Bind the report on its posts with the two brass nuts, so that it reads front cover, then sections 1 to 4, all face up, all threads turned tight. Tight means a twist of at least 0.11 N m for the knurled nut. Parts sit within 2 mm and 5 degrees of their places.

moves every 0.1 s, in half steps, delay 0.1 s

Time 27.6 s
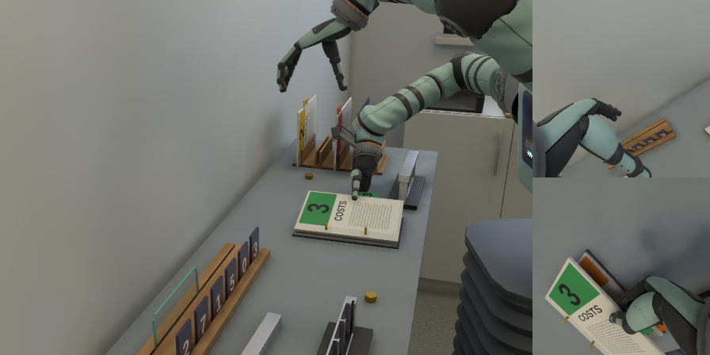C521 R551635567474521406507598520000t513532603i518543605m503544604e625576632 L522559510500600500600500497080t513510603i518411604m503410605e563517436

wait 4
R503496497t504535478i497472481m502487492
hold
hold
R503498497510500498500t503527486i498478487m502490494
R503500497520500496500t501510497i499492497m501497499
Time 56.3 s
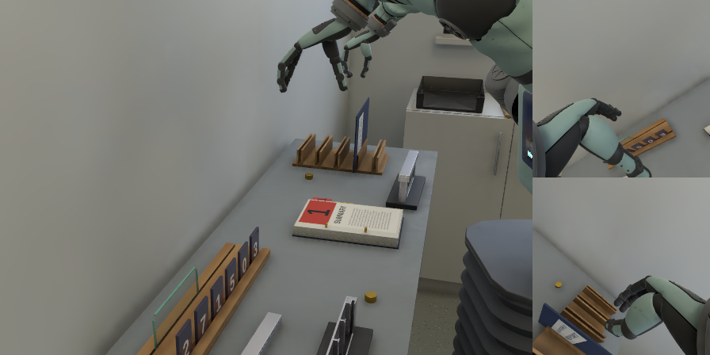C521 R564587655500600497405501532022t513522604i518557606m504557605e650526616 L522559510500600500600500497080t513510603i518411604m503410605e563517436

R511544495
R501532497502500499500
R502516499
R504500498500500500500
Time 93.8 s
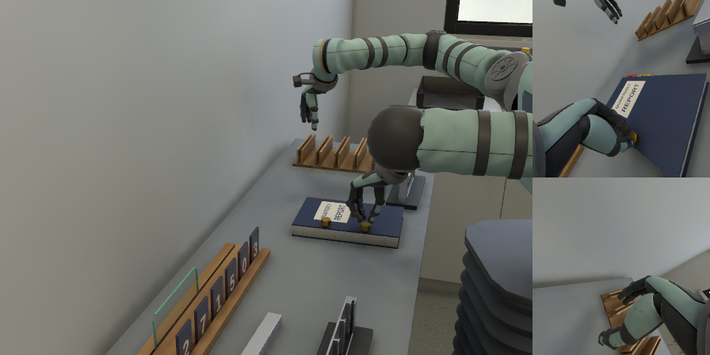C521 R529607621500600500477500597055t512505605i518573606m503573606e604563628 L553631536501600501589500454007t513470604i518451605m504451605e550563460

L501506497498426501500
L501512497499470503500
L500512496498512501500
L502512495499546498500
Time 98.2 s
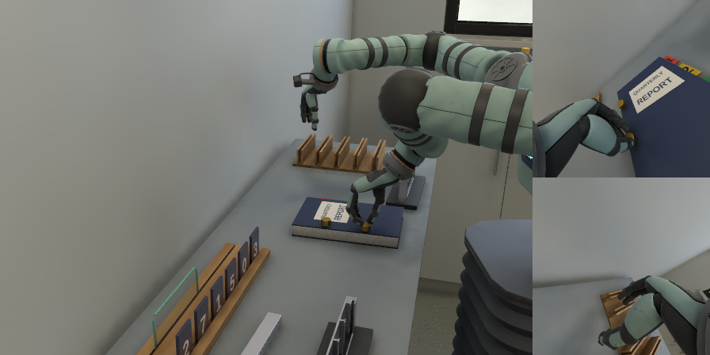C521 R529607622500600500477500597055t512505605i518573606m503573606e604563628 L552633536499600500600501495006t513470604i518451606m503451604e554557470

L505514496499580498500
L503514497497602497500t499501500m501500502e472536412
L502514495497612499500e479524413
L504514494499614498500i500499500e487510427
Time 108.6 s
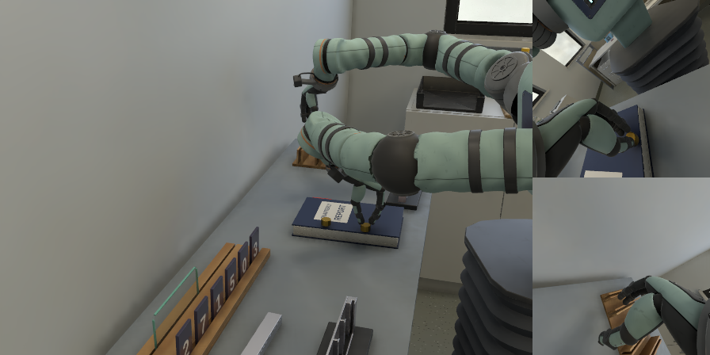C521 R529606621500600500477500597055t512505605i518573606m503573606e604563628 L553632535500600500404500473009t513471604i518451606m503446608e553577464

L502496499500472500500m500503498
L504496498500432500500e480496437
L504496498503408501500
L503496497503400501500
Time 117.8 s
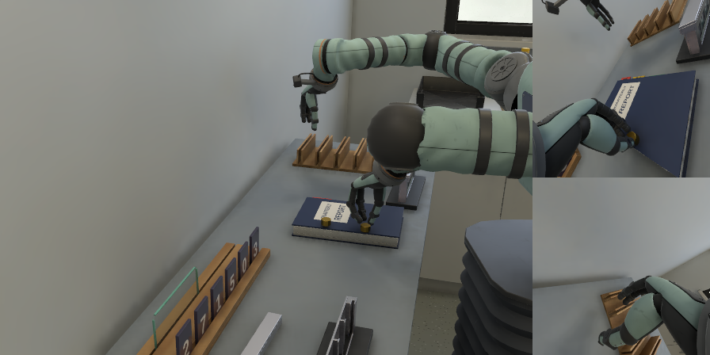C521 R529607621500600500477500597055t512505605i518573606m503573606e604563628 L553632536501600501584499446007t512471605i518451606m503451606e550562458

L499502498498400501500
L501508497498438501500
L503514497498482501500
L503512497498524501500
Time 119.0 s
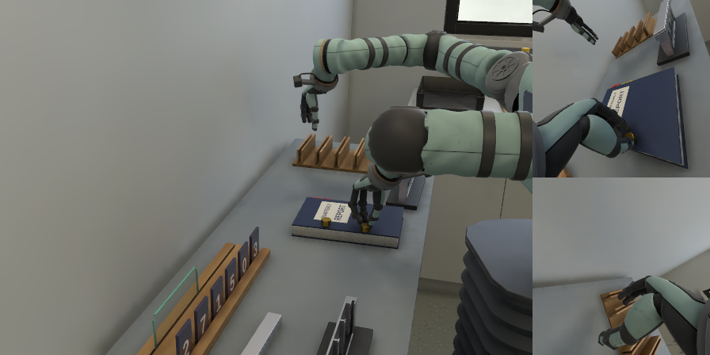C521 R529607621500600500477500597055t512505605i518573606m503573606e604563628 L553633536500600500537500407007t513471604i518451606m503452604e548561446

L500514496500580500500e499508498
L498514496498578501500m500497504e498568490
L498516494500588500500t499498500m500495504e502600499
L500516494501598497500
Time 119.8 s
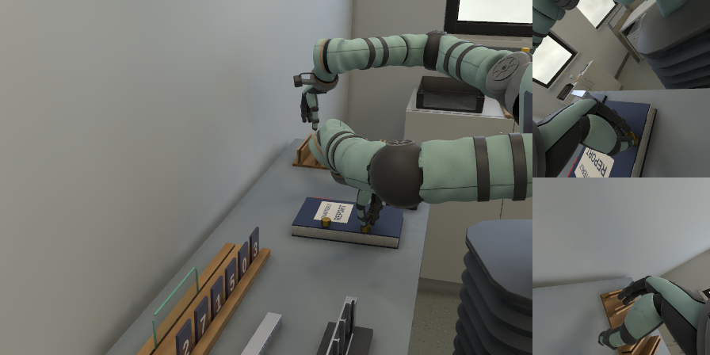C521 R529607621500600500477500597055t512505605i518573606m503573606e604564628 L553633535500600500415500448006t514470605i518451606m504453604e551579459

L499498498500540500500m499492505
L499492498500512500500t497500499
Lt500501500m499492504
Lt501501500m500493502
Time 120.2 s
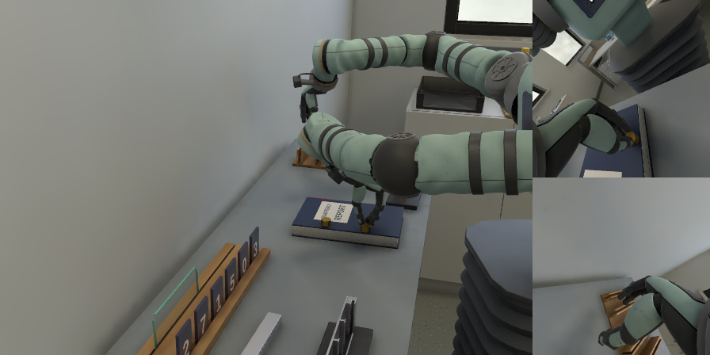C521 R529607621500600500477500597055t512505605i518573606m503573606e604563628 L552632535500600500404500472006t511469605i518451606m503450607e553578464

Lm500494501
Lm500499499
Lm500505497
L501496497500494500500
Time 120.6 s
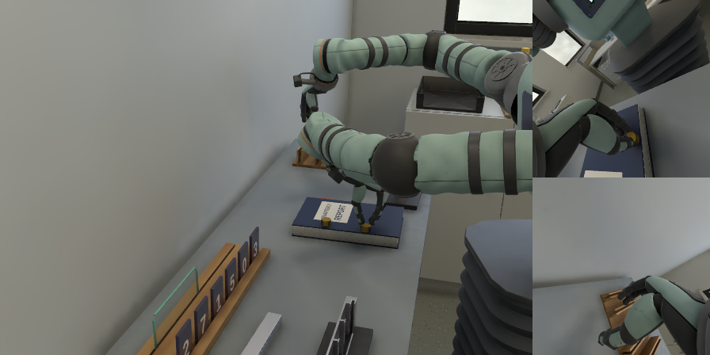C521 R529607622500600500477500597055t512505605i518573606m503573606e604563628 L553632535500600500404500473009t512470605i518451606m503446608e553578464

L501496497500456500500m500504498e486494462
L504494498500412500500
L503494497502392499500
L503494497503390501500e484456426
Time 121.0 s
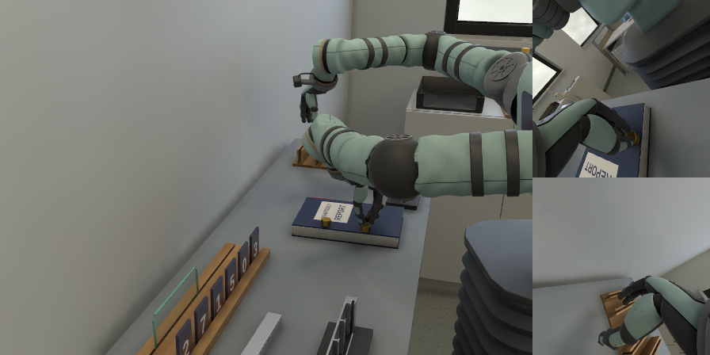C521 R529607622500600500477500597055t512505605i518573606m503573606e604563628 L552632535499600499425499433007t512470605i518451606m503450605e549575450

L504496498503402501500
L503496503502418499500e498416490
L503496501502426499500
L504498498502430499500
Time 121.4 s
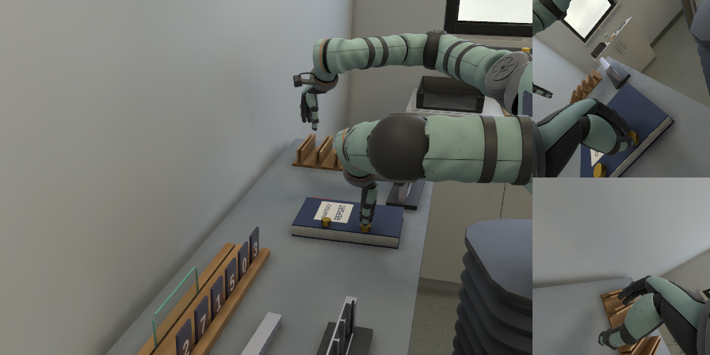C521 R529607621500600500477500597055t512505605i518573606m503573606e604563628 L552632536499600499487499401007t512470605i518451606m503451605e548556447

L505500496502432499500e499504498
L503500497502432499500
L497502499503446501500
L500508500503474501500
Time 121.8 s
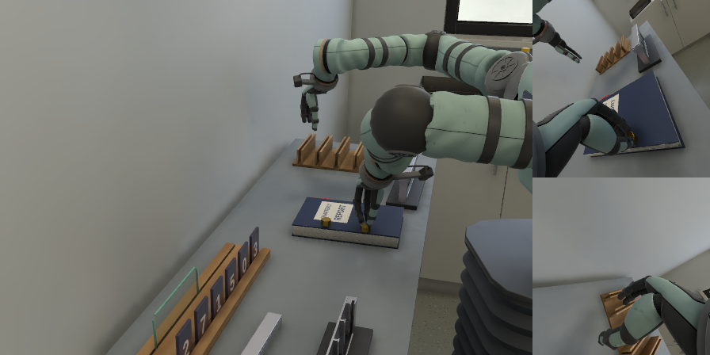C521 R529607621500600500477500597055t512505605i518573606m503573606e604563628 L553632535500600500537500407007t512470605i518451606m503451605e548559447

L503512501500508500500
L504514498497540499500
L505514496499560498500t501500500
L502514495499566498500m500498502e501490508
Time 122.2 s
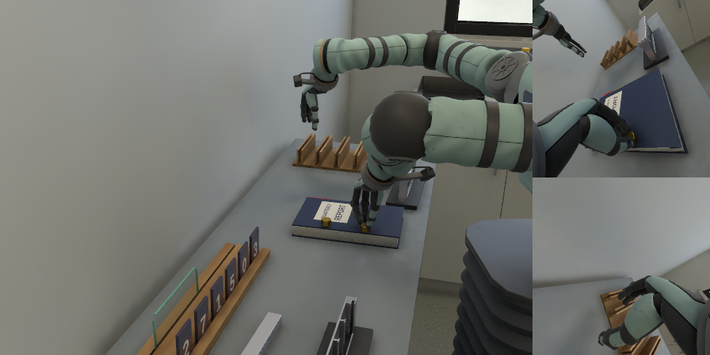C521 R529606621500600500477500597055t512505605i518573606m503573606e604563628 L553633536500600499523500403006t512470604i518451606m503452604e548556447

L499514498500566500500i499501499e496536491
L499514498500574500500m500497503e495592483
L500514496500588500500t501501500
L501514497501596497500m500495504
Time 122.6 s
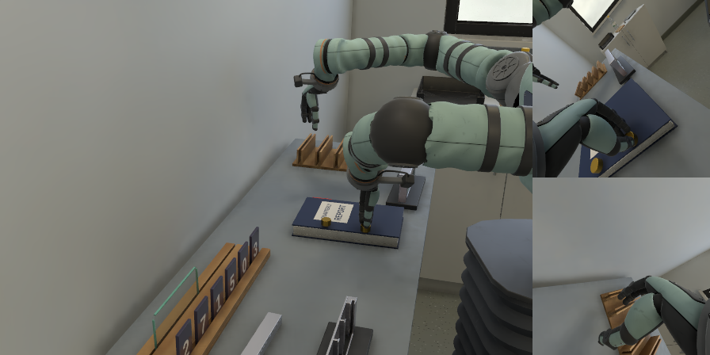C521 R529606621500600500477500597055t512505605i518573606m503573606e604563628 L553633536499600499469498405005t513470604i517451605m503454603e548569446

L501514497501598497500m500494504
L501514497502598499500
L499514498502598499500m500492504
L502506499501572497500t498502501m500491505
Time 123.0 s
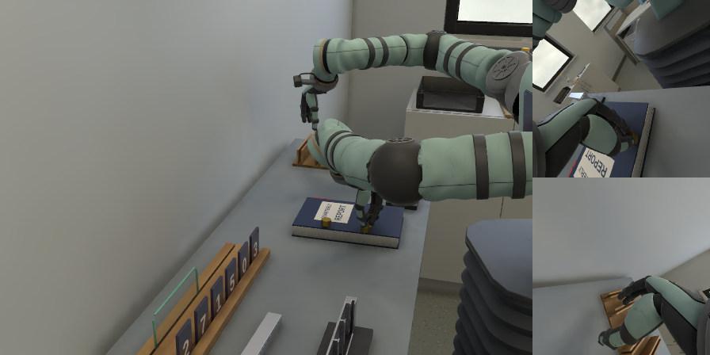C521 R529607621500600500477500597055t512505605i518573606m503573606e604563628 L553633535499600500413499451005t515470604i517451605m504454603e552578460

L502494499500532500500i501501500
L502488499500508500500t497502501m500490505
Lm500491504
Lt500499500i500499501m500497501
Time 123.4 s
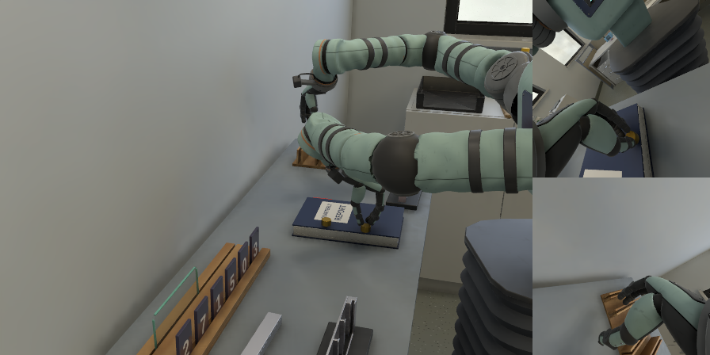C521 R529607621500600500477500597055t512505605i518573606m503573606e604563628 L552632535500600500404500473010t512472605i518452605m504447608e553577464

Li500499500m500504497
Lm500506497
L501496497500470500500e489494474
L503496497500424500500
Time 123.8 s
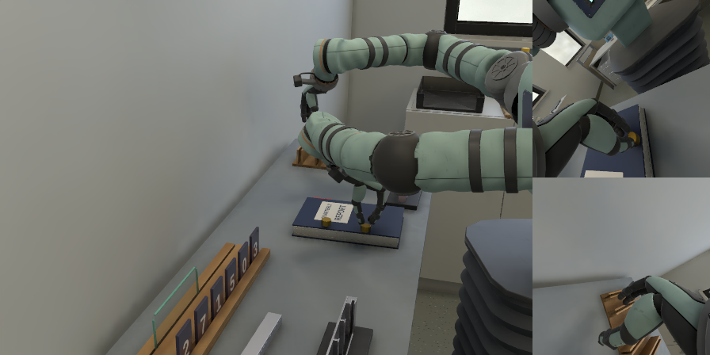C521 R529607622500600500477500597055t512505605i518573606m503573606e604563628 L553632536500600500405500469008t512471605i518451605m504450606e552577462

L503494497503398501500
L503494497503390501500e482460421
L504496498502398499500
L504496500502414499500
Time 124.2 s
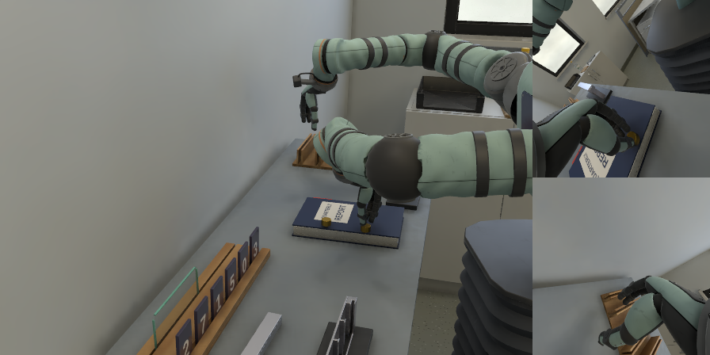C521 R529606621500600500477500597055t512505605i518573606m503573606e604563628 L553632535499600499452498412007t512471605i518451605m504451606e548568446

L503496501503426501500e507392517
L502496499502432499500
L505498496501436497500e506468515
L506500498502438499500e490550482
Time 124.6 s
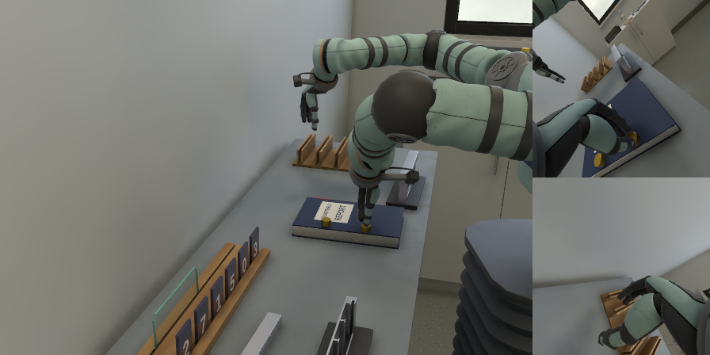C521 R529607622500600500477500597055t512505605i518573606m503573606e604563628 L553632535500600499506499400007t512471605i518451605m504451606e549551449

L499500498503440501500e489568485
L497506497503460501500
L502516499
L504520498500506500500
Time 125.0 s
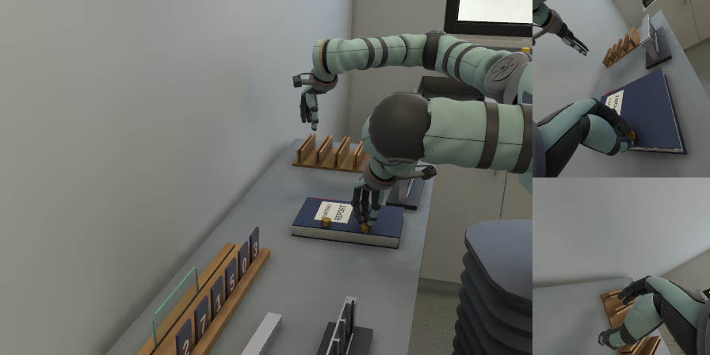C521 R529607621500600500477500597055t512505605i518573606m503573606e604563628 L553633535500600501540501409007t512471605i518451605m504452605e548560447

L505526496499518498500
L505526496499516498500m500498502
L503526497499512498500m500497503
L505526496497528497500
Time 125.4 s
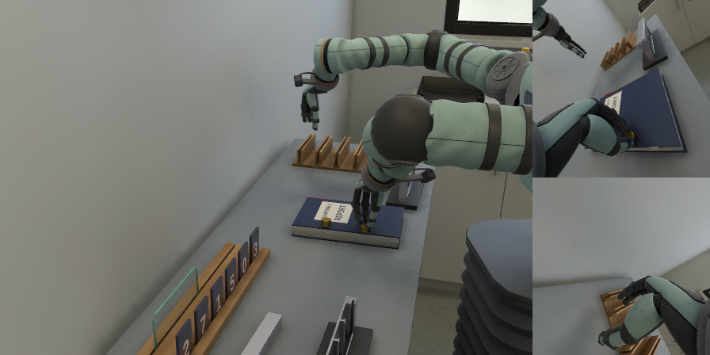C521 R530606621500600500477500597055t512505605i518573606m503573606e604564628 L553633535499600501532501405006t513470604i518450605m503452603e548560446

L504526494497546497500
L503526497499546498500i499501500m500496504
L502526495500538500500t500501500
L502526495500526500500m500494505
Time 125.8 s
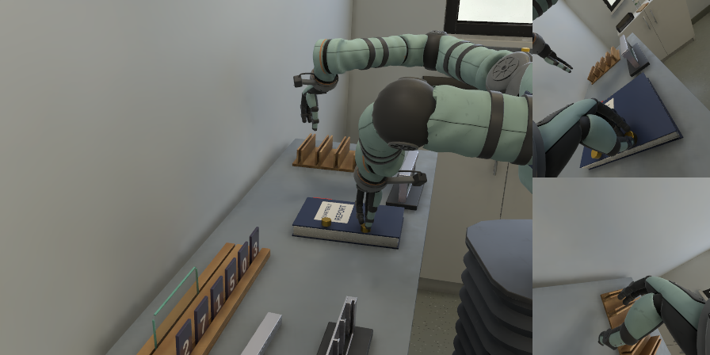C521 R529607621500600500477500597055t512505605i518573606m503573606e604564628 L553633535499600500503500400006t513470604i518450605m503453603e549554448

L503526497499514498500t499501500i500502500
Lm500493505
Lm500492506
L502524495499502498500m500491506
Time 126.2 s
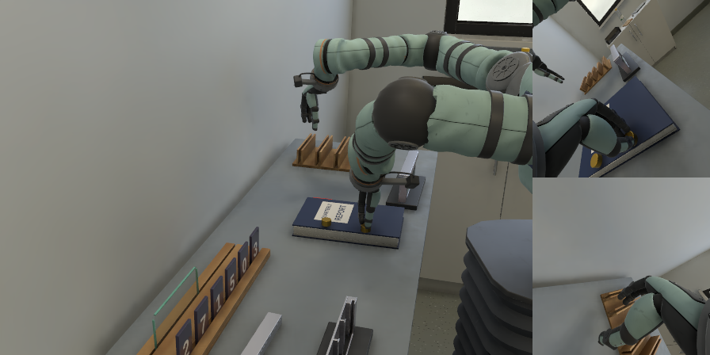C521 R529607621500600500477500597055t512505605i518573606m503573606e604564628 L553633535499600500494500400005t514471604i517451605m503454603e548555448

Lt498500501m500490507
Lm500489507
L502526495499502498500t497500501m500488507
L502526495499514498500m500487507
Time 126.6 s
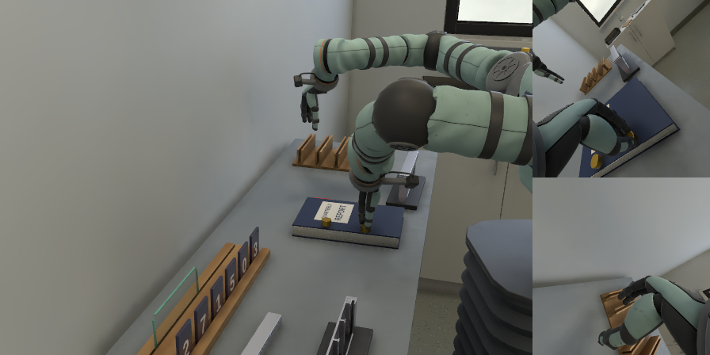C521 R530606621500600500477500597055t512505605i518573606m503573606e604564628 L553633535499600501493500400005t514470605i517451606m504454604e548555448

L502526495499528498500m500486507
L502526495499526498500t497501500m500486507
L502526495499516498500m500485507
Lt496501500m500484507
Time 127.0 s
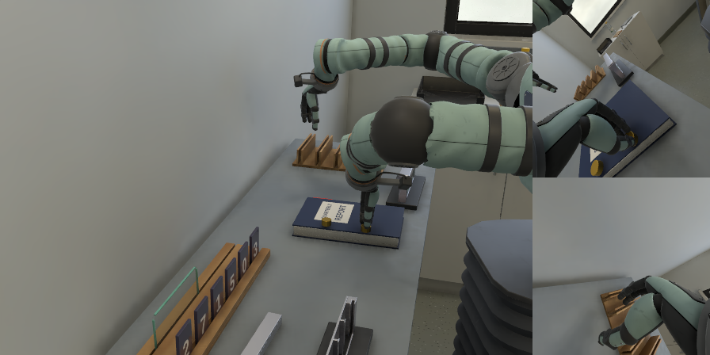C521 R529607621500600500477500597055t512505605i518573606m503573606e604564628 L553633535499600501478501403005t514470605i518451606m504454604e548562445

hold
Lt496501500m500483508
Lm500482508
L503526497497504499500m500481508
L502528495497516499500i501501499
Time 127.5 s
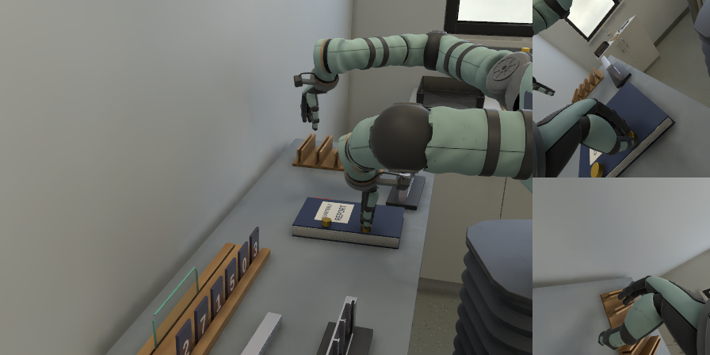C521 R530606621500600500477500597055t512505605i518573606m503573606e604564628 L553633535499600501476501403005t513470605i518451606m504454604e548563445

L500528496499528498500m499480507
L502528495499524498500m499479508
L502526495499516498500t496502499m499478508
Lm499478508
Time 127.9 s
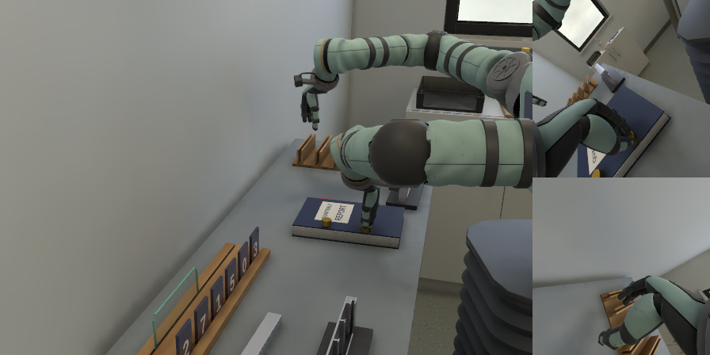C521 R529606621500600500477500597055t512505605i518573606m503573606e604564628 L553633535499600501461501408004t513470604i518452605m503454604e548569445

Li499500501m499477508
Lm499476508
Lt498502501i499499501
L501526497497506499500t499502501m499475508
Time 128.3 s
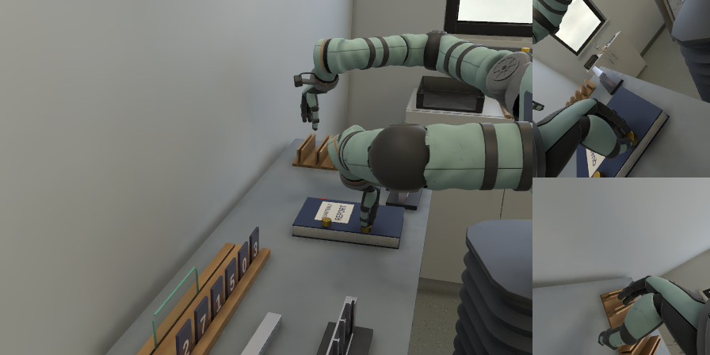C521 R529606621500600500477500597055t512505605i518573606m503573606e604564628 L553633535499600502460501409005t510471604i518452605m503454604e548569445

L501528497496540500500t500502501m500475508
L501528497496578500500t501501501m500474508e513558551
L501528497499566498500t502500501i500499500e513542547
L503528497499532498500m500473508e508526525
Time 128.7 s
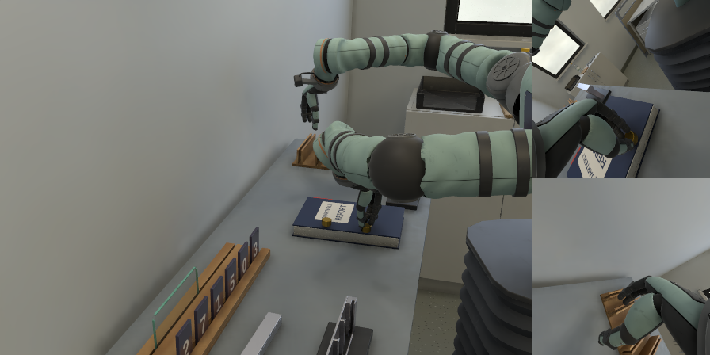C521 R529607621500600500477500597055t512505605i518573606m503573606e604564628 L553633535500600501427501431007t511473605i517451605m504454604e549575451

Lt502499500
L503526497t502498500m499472508
Lm499471508
hold
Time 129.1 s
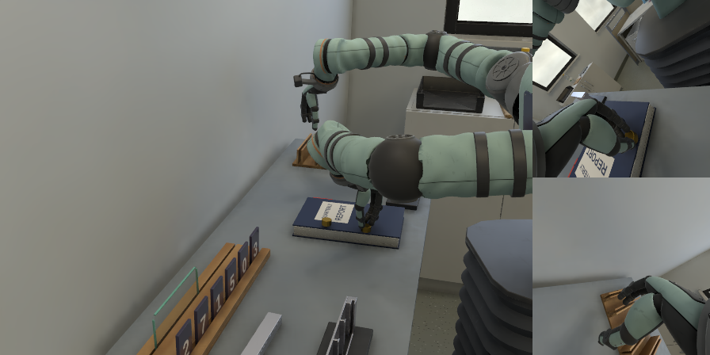C521 R529606621500600500477500597055t512505605i518573606m503573606e604564628 L553633535500600501425500434007t512472605i517450605m504454603e549575452

L504526498498506501500t502498499m499471508
L504528498498542501500
L503528497497578499500i501501500m498470508
L504526498497564499500t501498499
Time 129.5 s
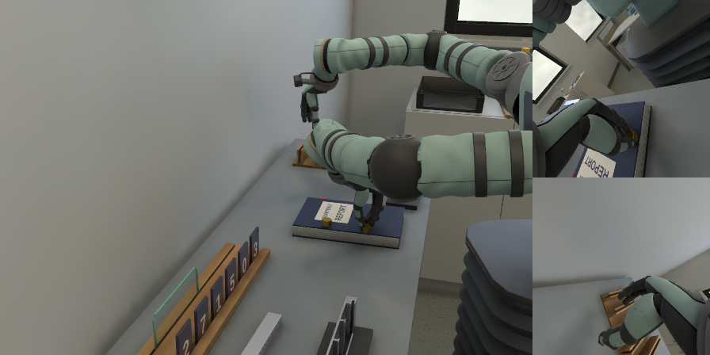C521 R529606621500600500477500597055t512505605i518573606m503573606e604564628 L552633535500600501409500460007t514471605i518449606m504454603e551577460

L504526498498530501500m499469508
L505526496500512500500i500503499
Lt499498499m499468508
Li500504499
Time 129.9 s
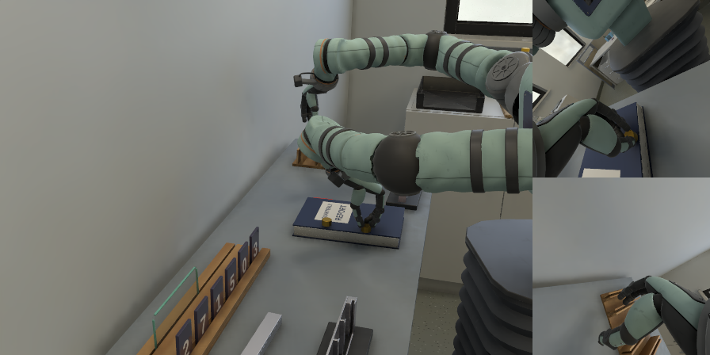C521 R529606621500600500477500597055t512505605i518573606m503573606e604564628 L552634535500600501404500472007t515471604i518449605m504454602e553578464

Lt498497500m499467509
L505524496
L506514498t497497500i499504499m499466508
L506502498i499505499
L508492499
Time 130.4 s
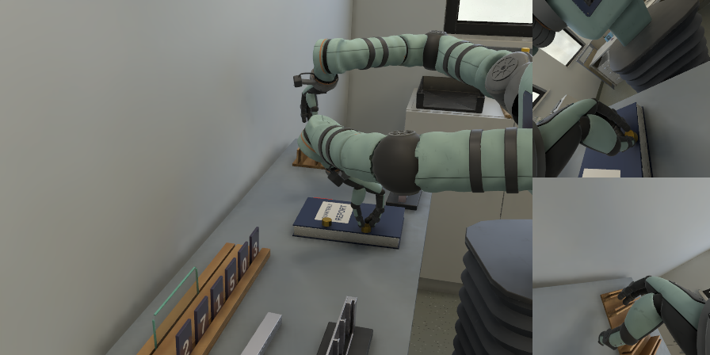C521 R529607621500600500477500597055t512505605i518573606m503573606e604564628 L552633535500600501404500472007t512469604i518450605m504449605e553577464

L508486499t499500500
L504484498t501501500m500513498
L504490498500500500500t501502500i500498500m501526495
Li500497501m501524495
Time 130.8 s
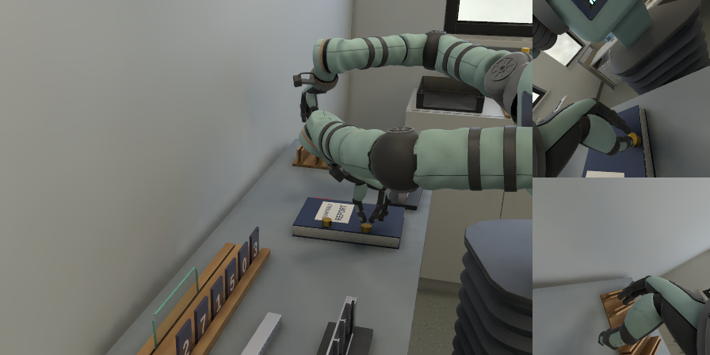C521 R529606622500600500477500597055t512505605i518573606m503573606e604563628 L553631535500600500404500473011t512469604i517454605m503438609e552576463

hold
hold
Lm500502499
L502500499500478500500
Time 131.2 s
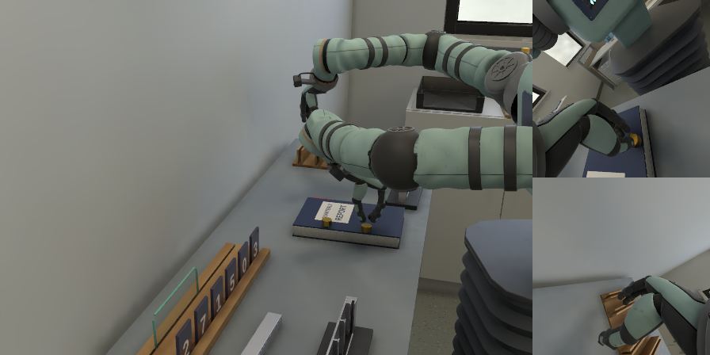C521 R529607621500600500477500597055t512505605i518573606m503573606e604563628 L553631535500600500404500473007t513471604i517451606m504450605e552576464

L504502498500434500500
L502502495500400500500
L500498496501390502500
L501496497503396501500e488442444
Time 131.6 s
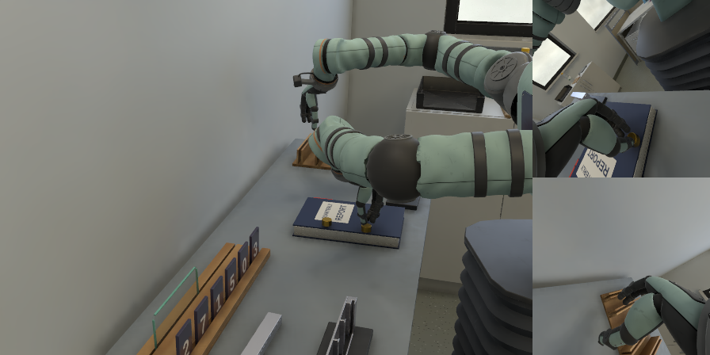C521 R529606621500600500477500597055t512505605i518573606m503573606e604563628 L553632535499600499441498420007t513471604i517451606m504451605e548573448

L504496500504412498500
L503496503502424499500e505400511
L502498499500430500500
L505498496502436499500e508456518
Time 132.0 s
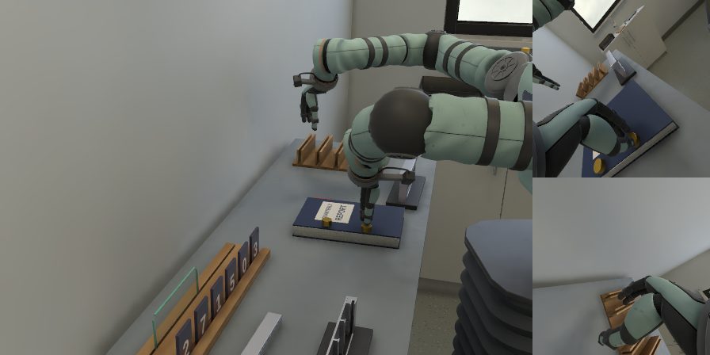C521 R529607622500600500477500597055t512505605i518573606m503573606e604563628 L553632535499600499498499400007t513471604i517451606m504451605e549551449

L506500498502438499500e493540488
L499500498502438499500e490568480
L497504497503456501500
L502514499
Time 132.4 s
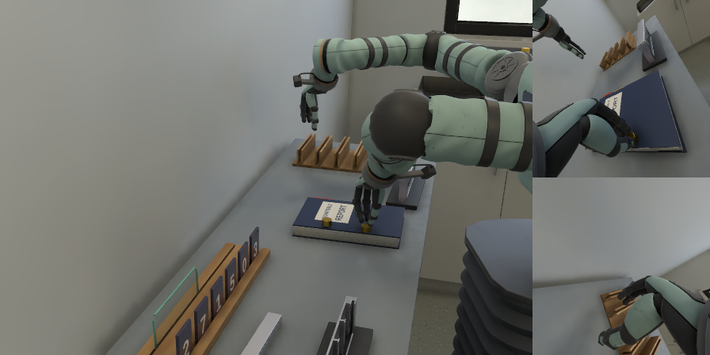C521 R529606621500600500477500597055t512505605i518573606m503573606e604563628 L553633535500600500539500408007t513471604i517451606m504451605e548560446

L504520500500502500500
L505524496499514498500
L505526496499516498500
L505526496499512498500i501498500m500498502
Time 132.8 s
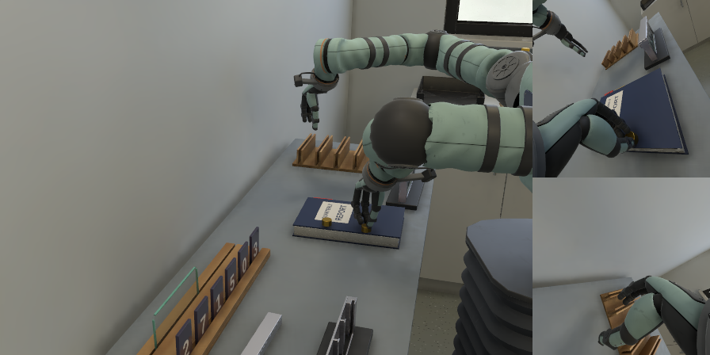C521 R530606621500600500477500597055t512505605i518573606m503573606e604563628 L553633536499600501533501406006t513471604i517452605m504452604e548561446

L506528493497524499500
L507528495497544497500t500499501m500497503
L505526496497548499500t499500501i501498501
L503526497500540500500m500496504
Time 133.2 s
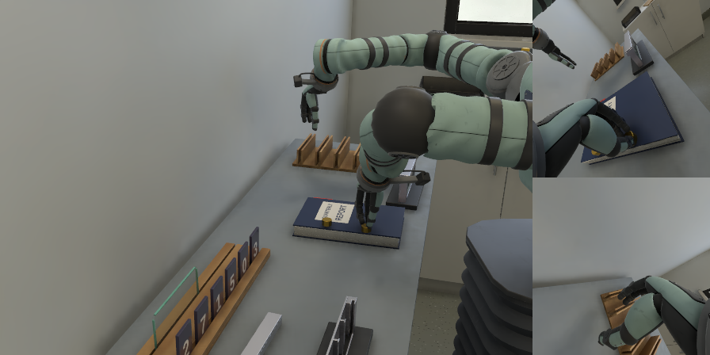C521 R529606621500600500477500597055t512505605i518573606m503573606e604564628 L553633535499600500508500400004t514469604i518450605m503453603e548556447

L501526497499528498500m500495504
L501526497499518498500t498503501i500501500m500494504
Lm500493504
Li500502500m500492505
